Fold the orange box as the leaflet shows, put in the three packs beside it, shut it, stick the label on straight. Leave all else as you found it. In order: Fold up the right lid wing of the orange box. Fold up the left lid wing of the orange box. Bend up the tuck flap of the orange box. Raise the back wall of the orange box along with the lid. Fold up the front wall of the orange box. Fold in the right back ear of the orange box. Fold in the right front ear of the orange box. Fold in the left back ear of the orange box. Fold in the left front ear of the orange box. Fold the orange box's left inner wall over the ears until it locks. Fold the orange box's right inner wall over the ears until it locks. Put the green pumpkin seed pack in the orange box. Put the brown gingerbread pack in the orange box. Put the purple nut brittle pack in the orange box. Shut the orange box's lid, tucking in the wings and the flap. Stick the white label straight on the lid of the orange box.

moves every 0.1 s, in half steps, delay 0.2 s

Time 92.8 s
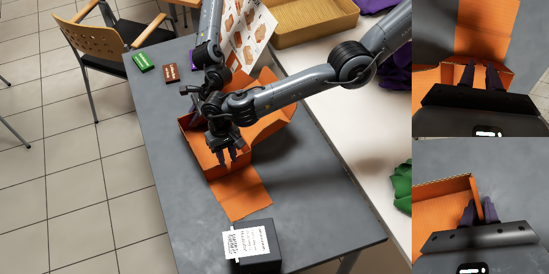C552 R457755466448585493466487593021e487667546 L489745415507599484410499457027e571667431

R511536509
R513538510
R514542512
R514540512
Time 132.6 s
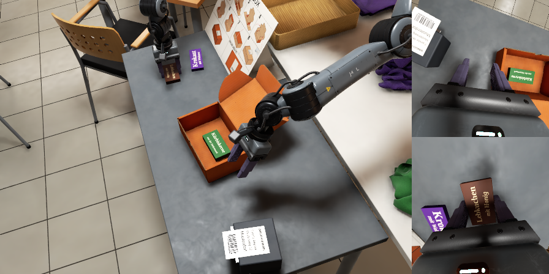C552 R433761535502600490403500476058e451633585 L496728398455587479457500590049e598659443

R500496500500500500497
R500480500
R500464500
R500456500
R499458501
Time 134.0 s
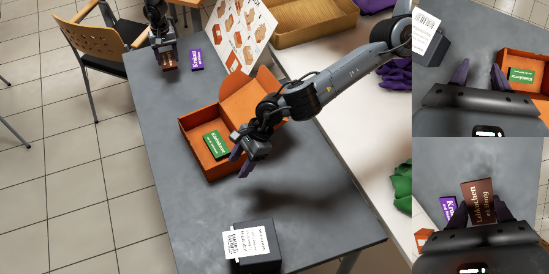C552 R433741535502600490403500476057e452621593 L496728398455587479457500590049e598659443

R547480407501494499500
R548492400501494499500e483542439
R547496402500494500500
R547498402500494500500
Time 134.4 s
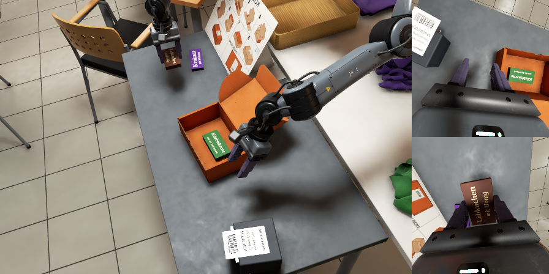C552 R441729519503600491404500473057e450623588 L496728398455587479457500590049e598659443

R550504405500494500500
R548504403500494500500
R548504403500494500500
R547502402500494500500
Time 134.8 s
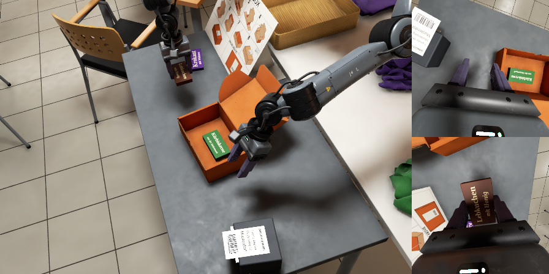C552 R450729500503600491405500469057e448632572 L496728398455587479457500590049e598659443

R550504402500494500500
R550506402500494500500
R548508403500494500500
R547510405499494501500
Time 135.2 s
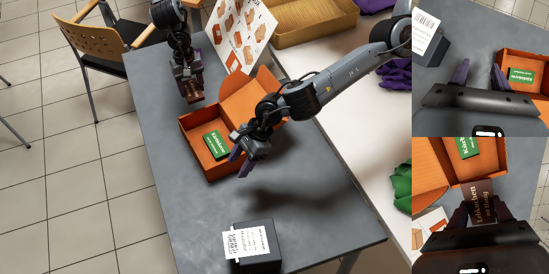C552 R462730476504600491407500464057e450640551 L496728398455587479457500590049e598659443

R547510405499494501500
R548510406500494500500
R544512410500494500500
R526538444
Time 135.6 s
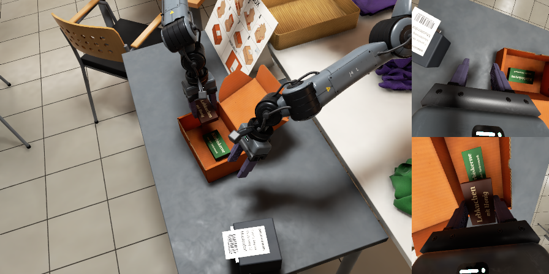C552 R473732454504600491408500460057e457645530 L496728398455587479457500590049e598659443

R509568483
R500582506
R499578504
R500556500
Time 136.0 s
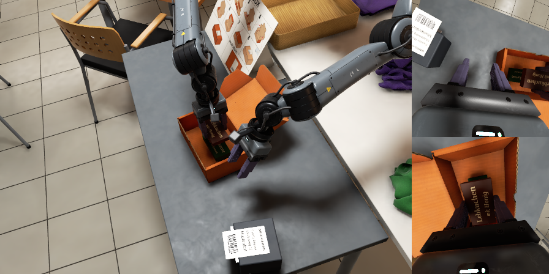C552 R479741441504600492409500457057e466649516 L496728398455587479457500590049e598659443

R500534500497500500515
R497514500
R497504503
hold
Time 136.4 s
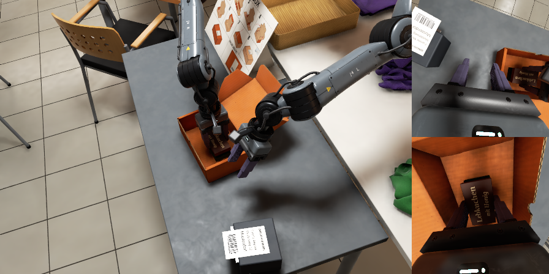C552 R480754442504599491409500457057e470654515 L496728398455587479457500590049e598659443

R500494500
R500462500
R500428500
R497412500
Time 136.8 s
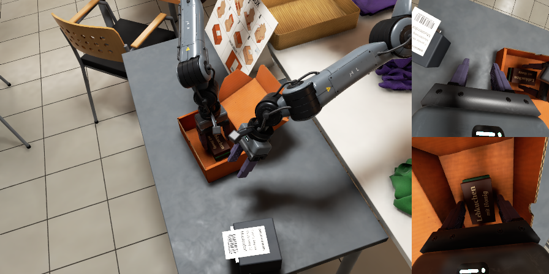C552 R479754442504599491409500457072e470654515 L496728398455587479457500590049e598659443

R498418507
R492448544501502499500
R483478583501506499500
R480492606500508500500
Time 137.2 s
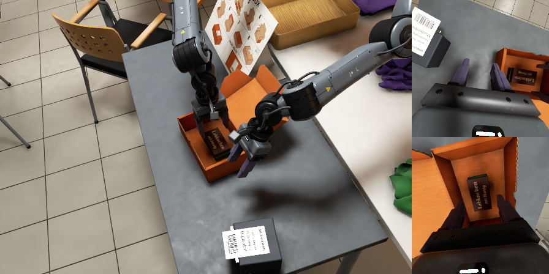C552 R479736442504599490409499457072e464647518 L496728398455587479457500590049e598659443

R481494604500508500500
R483494600499508499500
R480492600499508499500
R480492603501508499500
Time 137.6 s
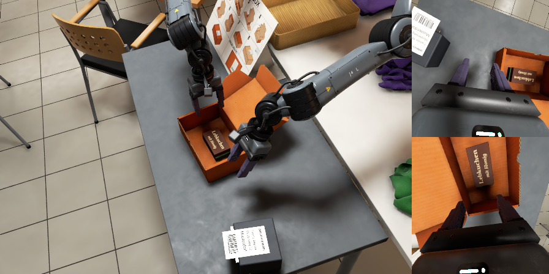C552 R476733460503599490408499462072e454646538 L496728399455587479457500590049e598659443

R481492602501508499503
R481494602499508499500
R480494600499508499500
R480492603500508500500
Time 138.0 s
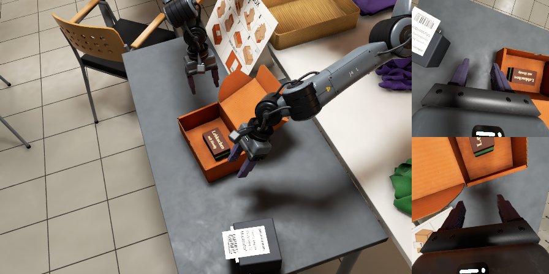C552 R471731486503599489405500468072e449640560 L496728398455587479457500590049e598659443

R481492602500508500500
R481492602499508499500
R481492602499508499500
R480492603499508499500
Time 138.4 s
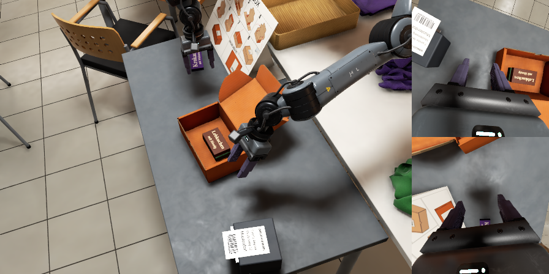C552 R467729505503599488404499474075e449629581 L496728398455587479457500590049e598659443

R480492600499508499500
R480492600500508500500
R480496600500508500500e536438554
R481516593499508499500e529454539
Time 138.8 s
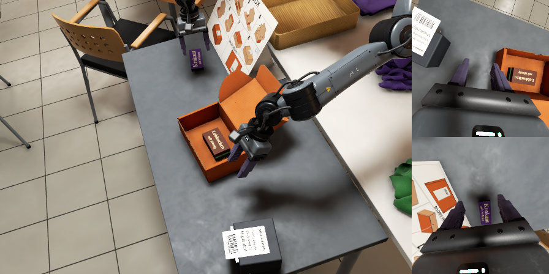C552 R462727531503599487402500480075e454612599 L496728398455587479457500590049e598659443

R486540580499506499500
R491570551500504500500
R495586518
R501560501
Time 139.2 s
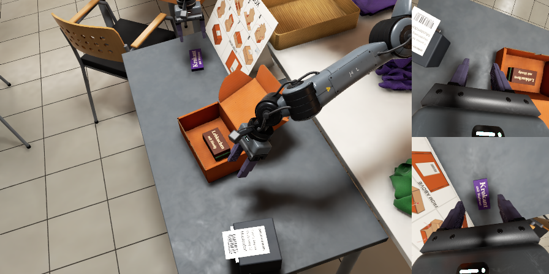C552 R459729549502599486401500486075e460602607 L496728399455587479457500590049e598660443

hold
R499500501
hold
R499506499
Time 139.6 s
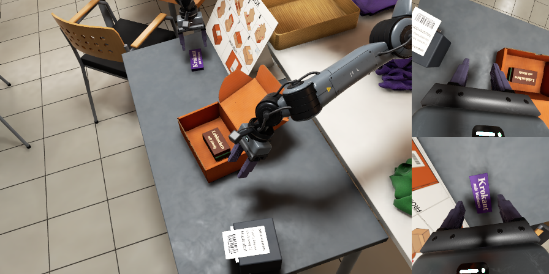C552 R458743554502599486401500487075e457609603 L496728398455587479457500590049e598659443

R500542500
R499576501
R500580500
R500562497
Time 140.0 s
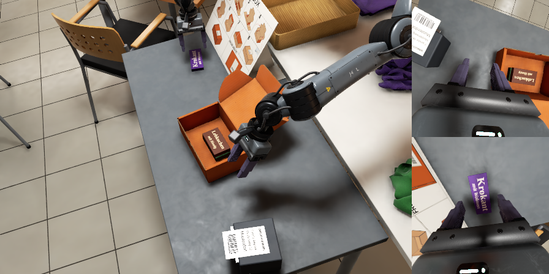C552 R458745554502599486401500487075e456612601 L496728398455587479457500590049e598660443

R500532500
R500510500
hold
R500500500500500500497
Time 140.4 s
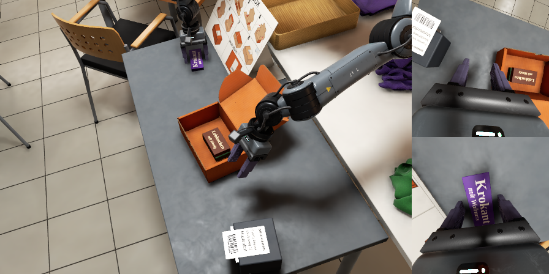C552 R458760553502599486401500487075e453623596 L496728398455587479457500590049e598660443

hold
hold
hold
R500498500500500500497
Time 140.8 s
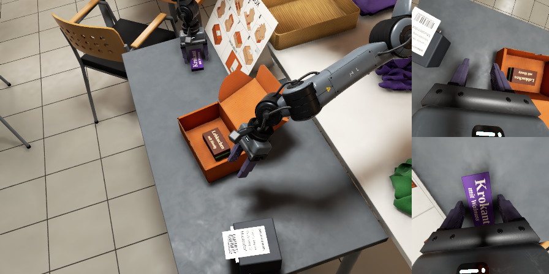C552 R458761554502599486401500487075e453623596 L496728398455587479457500590049e598660443

hold
R500500500500500500497
hold
R500500500500500500497
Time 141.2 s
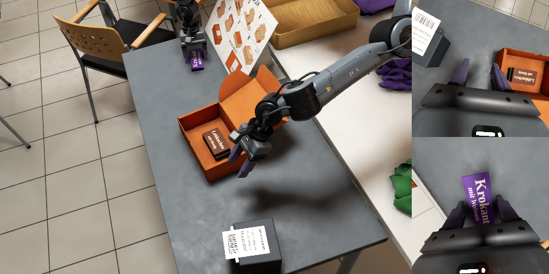C552 R458760554502599486401500487066e453623596 L496728398455587479457500590049e598660443

hold
R500500500500500500497
hold
R500500500500500500497
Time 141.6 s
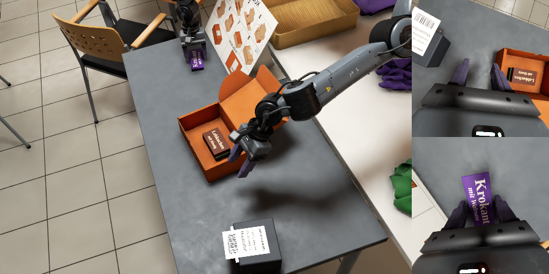C552 R458760554502599486401500487060e453623596 L496728398455587479457500590049e598660443

hold
R500500500500500500497
hold
R500500500500500500497
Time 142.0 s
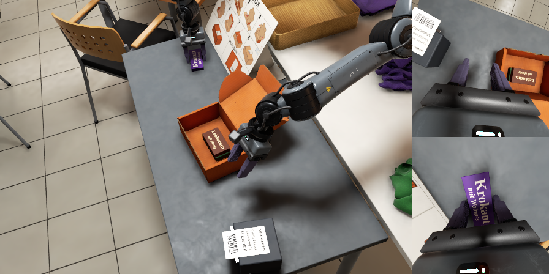C552 R458760554502599486401500487054e453623596 L496728398455587479457500590049e598660443

hold
R500500500500500500497
hold
R500500500500500500497
hold
R500496500
R500480500
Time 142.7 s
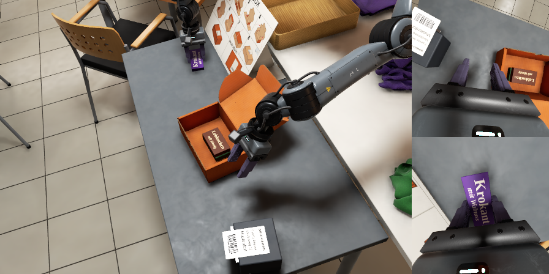C552 R458760554502599486401500487049e453623596 L496728398455587479457500590049e598660443

R500464500
R499456501
R499458499
R500474500
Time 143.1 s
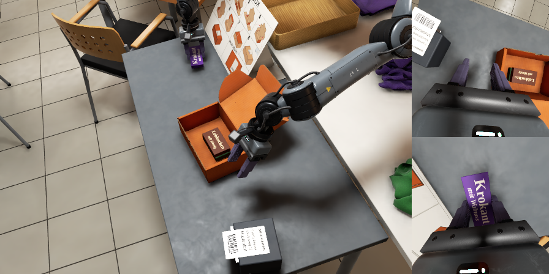C552 R458755554502599486401500487049e454620597 L496728398455587479457500590049e598660443

R500490500
hold
hold
hold
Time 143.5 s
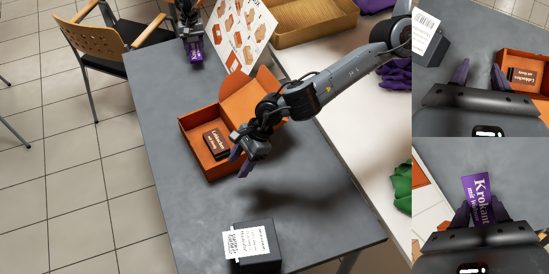C552 R458750554502599486401500487049e455615600 L496728398455587479457500590049e598660443

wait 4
R500456500
R501412496
R502406473500498500500
R509424444500494500500e511482514
R518452415500492500500
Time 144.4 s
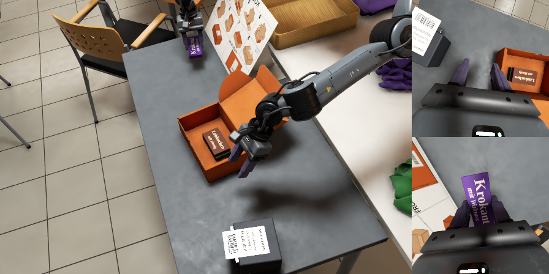C552 R458744553502599486401500487049e457607603 L496728398455587479457500590049e598659443

R520478400500492500500
R520492394500492500500
R519496393500492500500
R520500394500492500500
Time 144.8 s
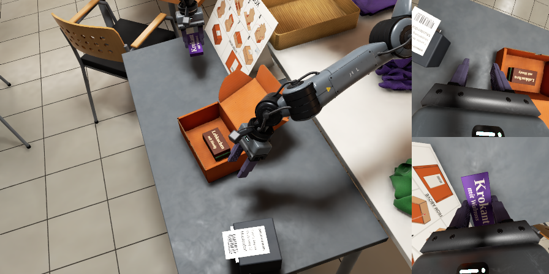C552 R461729537503599486402500482049e456610602 L496728398455587479457500590049e598660443

R520502397500492500500
R520502397500492500500
R522502396500492500500
R520502394500492500500e492550405
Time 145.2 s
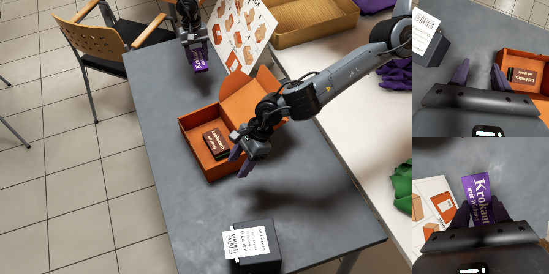C552 R465729513503599487403500476049e450625587 L496728398455587479457500590049e598660443

R519504396500492500500e497540402
R519504396500492500500
R522506396500492500500
R522506396500492500500
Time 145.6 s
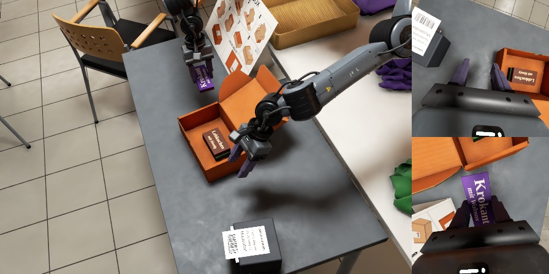C552 R470730490504599487405500470049e448637566 L496728398455587479457500590049e598659443

R520508397499492501500
R519508396499492501500
R520508397500492500500
R520506397500492500500
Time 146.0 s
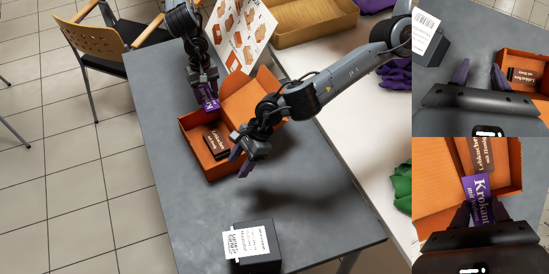C552 R474731467505599487407500464049e452644544 L496728398455587479457500590049e598659443

R519514404499492501500
R512550441
R505584482
R499580504500500500500
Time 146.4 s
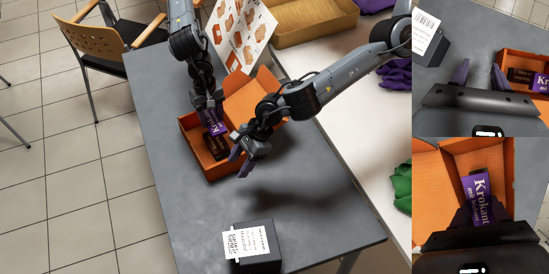C552 R479734444506599488409500458049e461646522 L496728398455587479457500590049e598659443

R497556506500500500515
R499528501
R500508500
hold
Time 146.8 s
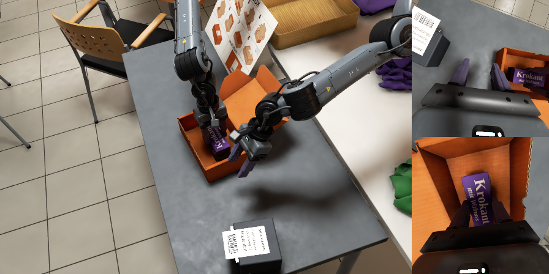C552 R479749442506599488410501457049e467652518 L496728399455587479457500590049e598659443

hold
hold
R500494500
R500470500
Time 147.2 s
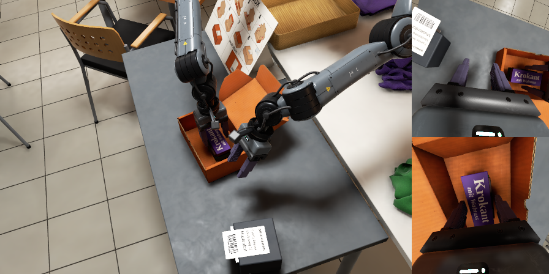C552 R479750442506599488410500457064e467653518 L496728398455587479457500590049e598659443

R500442500
R499430499
R499436501
R500460500
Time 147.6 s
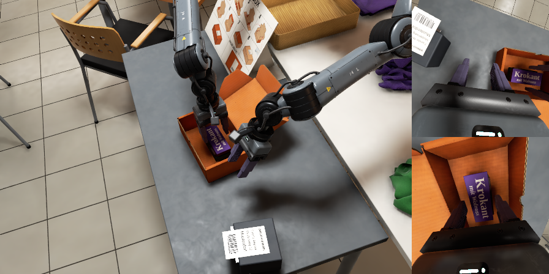C552 R479743442506599487410500457064e465650519 L496728398455587479457500590049e598659443

hold
hold
hold
R500500500
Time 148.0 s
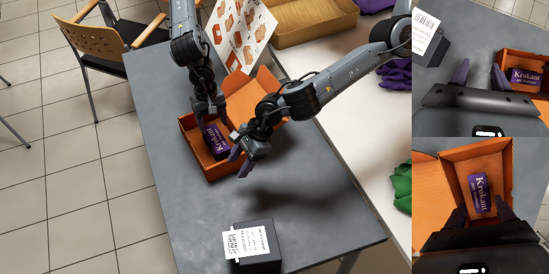C552 R479734442506599488409500458064e462647520 L496728398455587479457500590049e598659443

R500492500e499492501 L500492500e501496501
R500478500e499478501 L500478500e501482501
R500464500e499464501 L500464500e503468500
R500452500e499456501 L499452499e503460497
R500452500e499458501 L500452500e501460499
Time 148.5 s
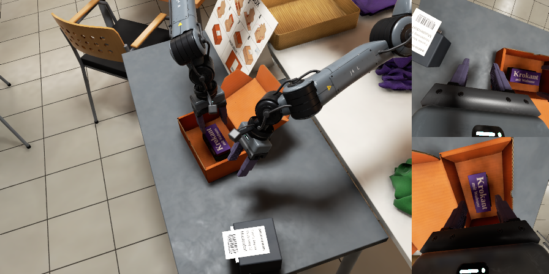C552 R479732442506599488409500457064e462644520 L496726399455587479457500590049e598658444

R500458500e500460500 L500456500e501460499
R500462500e500462500 L500462500e500460500
R500464500e500462500 L500462500e500462500
R500466500e500464500 L500464500e500462500
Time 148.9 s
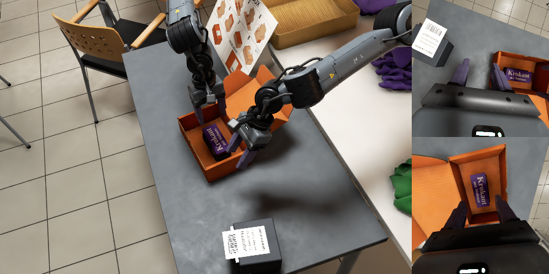C552 R479722442506599488409500457064e462635520 L496715398455587479457500590049e598649443

R500464500e500464500 L500466500e500462500
R501462499e500462500 L500464500e500464500
R500464500e500464500 L500464500e501464501
R500472500e503466500 L500472500e500464503
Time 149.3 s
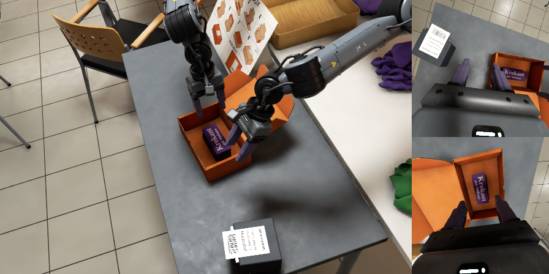C552 R479714442506599488409500458064e462627520 L496707398455587479457500590049e598640443

R500486500e503476500 L500484500e499474504
L500496500e499488501
hold
hold
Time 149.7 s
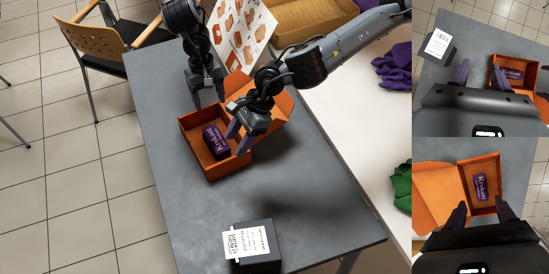C552 R479708442506599488409500457064e462620520 L496701398455587479457500590049e598633444

hold
hold
B502503497
B506510490
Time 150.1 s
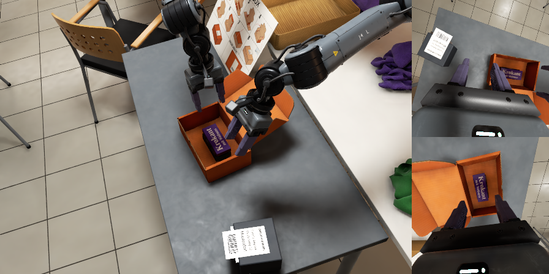C552 R479708442506599488410500457064e462620520 L496701398455587479457500590049e598633444

B513520481
B520530472
B526538465
B530544458
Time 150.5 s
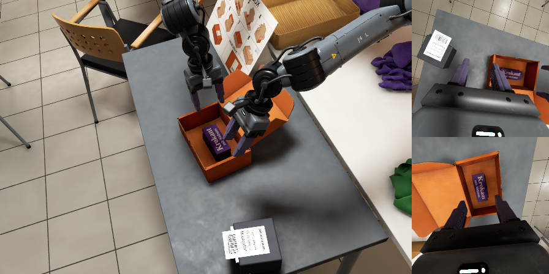C552 R479708441506599488408500460064e464620519 L494701397454587480460500592049e597633439

B533549454
B535551451
B536552450
B536551450
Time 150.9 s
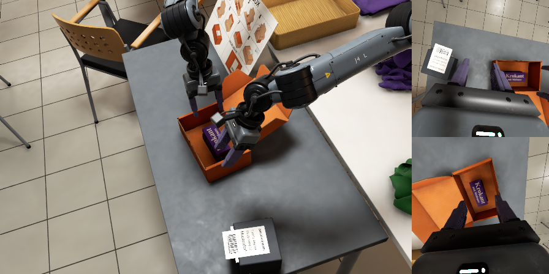C552 R477708435504599487404500472064e473620514 L488701389452587486472500596049e595633418

B534548453
B530543458
B525537464
R500500503 B519529472
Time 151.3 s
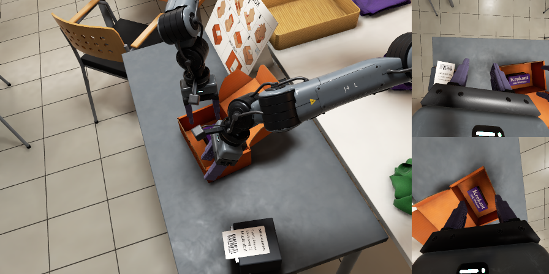C552 R475708428502599486401500487064e482620507 L478701381451587493487500599049e588633394

B513520481
B507511490
hold
hold
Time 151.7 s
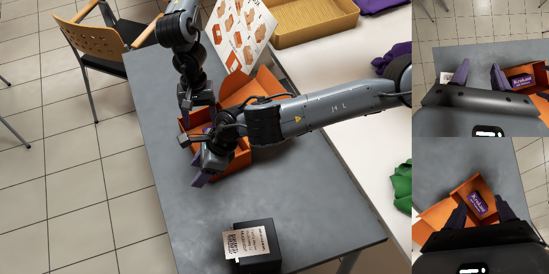C552 R473708424501599486400500496064e487620503 L471701377450587498496500600049e582633380

hold
hold
hold
hold
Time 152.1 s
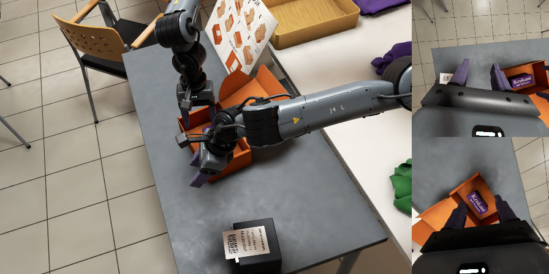C552 R473708424501599486400500496064e488619502 L471701378450587498496500600049e582633379

hold
R536504526500496508500 L514482523500512500482
R573510552498490518500 L526468547500524500470
R588514565498488521500 L536474560500528500500
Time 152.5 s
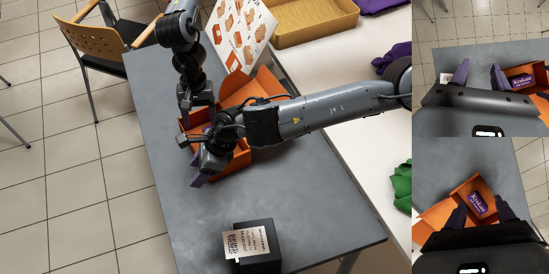C552 R473707425500599486400499496064e488619502 L471700378450587499497500600049e582633379

R585512562498488521500 L536484560501530499463
R582510559498488521500 L533490557503532500500
R582512559498488521500 L533498560501532501474
R584512561498488521500 L537512561500530500500
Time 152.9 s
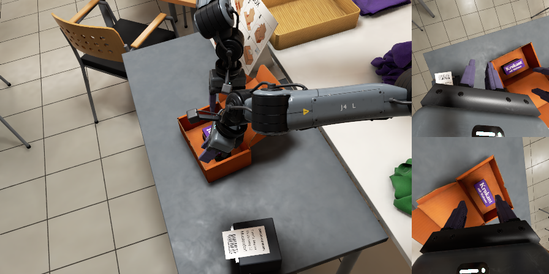C552 R490710437487598485402485488064e488622518 L478695389451587508516500599025e588636375

R584510561498490521500 L534522559500530500500e515520507
R584510561501490521500 L532542553503528500500e515524513
R582512559501488521500 L529562547503524500500
R584512558498488521500 L522576537500518500500
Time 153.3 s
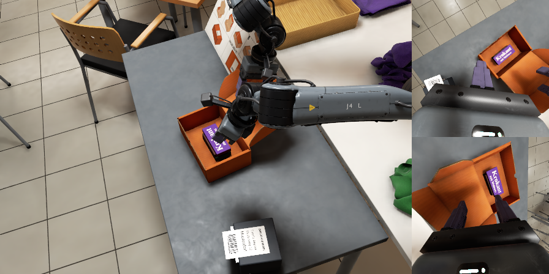C552 R510712452470594481408466480064e491626527 L486698404454586521542500591000e592640375

R582514559498488521500 L515582527500514500500
R581520558500488523500 L512586521500512500500
R580524556498490521500 L510584516500508500500
R581530558500490520500 L511584514500508500500
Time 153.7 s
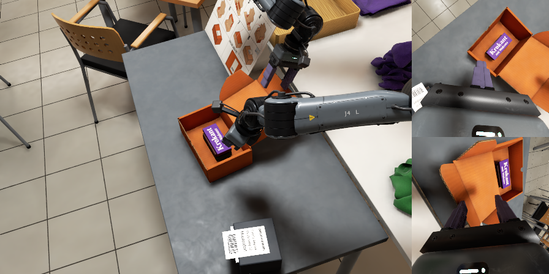C552 R527715464459588478416454472064e495632528 L490713411457586527553499585000e593644379

R574532554500490520500 L511580517500508500500
R546522533500494511500 L507550510
hold
R496500499
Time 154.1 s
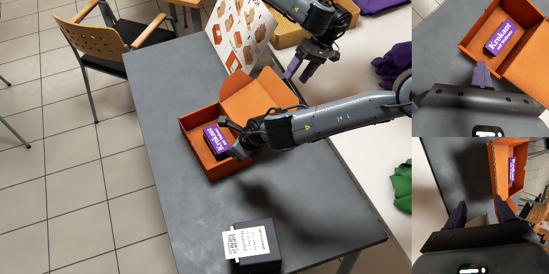C552 R546722477447580473427440466064e502643518 L493733415460586530559499581000e591646385

R497500500500500500500
hold
hold
hold
